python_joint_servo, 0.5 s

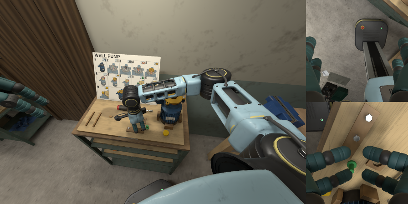R joints 81 32 -96 104 79 -82 76, 429 -78 865, 0 -1 -100, 100 -4 0, 13, tips 19 -15 109, 19 15 109, -19 14 109, -19 -14 109. L joints 152 49 -116 110 -46 100 -35, 362 197 1205, 0 0 -100, 0 -100 0, 112, tips 19 66 131, 19 -66 131, -19 -66 131, -19 66 131. Torso joints 694. Base. Head -24 49. Camera 125 -31 1392, 60 -27 -75, -41 -91 0
right.servo_j([1.407, 0.552, -1.682, 1.812, 1.381, -1.423, 1.319])
right.gripper.move(0.013)
right.move_thumb(0.019, -0.015, 0.109)
right.move_index(0.019, 0.015, 0.109)
right.move_middle(-0.019, 0.014, 0.109)
right.move_ring(-0.019, -0.014, 0.109)
left.servo_j([2.661, 0.859, -2.028, 1.914, -0.808, 1.751, -0.607])
left.gripper.move(0.112)
left.move_thumb(0.019, 0.066, 0.131)
left.move_index(0.019, -0.066, 0.131)
left.move_middle(-0.019, -0.066, 0.131)
left.move_ring(-0.019, 0.066, 0.131)
torso.move(0.694)
base.move(0.000, 0.000, 0.000)
head.move(-0.421, 0.850)

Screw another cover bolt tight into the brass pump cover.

right.servo_j([1.373, 0.549, -1.705, 1.791, 1.343, -1.385, 1.312])
right.gripper.move(0.014)
right.move_middle(-0.019, 0.015, 0.109)
right.move_ring(-0.019, -0.015, 0.109)
left.servo_j([2.661, 0.859, -2.029, 1.913, -0.808, 1.751, -0.608])
